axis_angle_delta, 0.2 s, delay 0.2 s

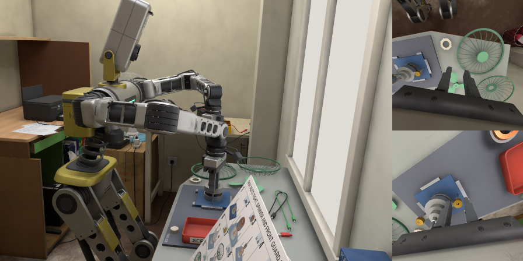R 450 -99 86, 0 0 -100, -22 -98 0, 28. L 405 176 176, 0 0 -100, 34 94 0, 28. Base. Camera 544 -1234 579, -14 96 -25, 99 16 4

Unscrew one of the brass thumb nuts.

right position: 0.0 0.0 0.0; rotation: 0.00 0.00 -1.00 56.0
left position: 0.0 0.0 -0.1
base: 0.0 0.0 0.0
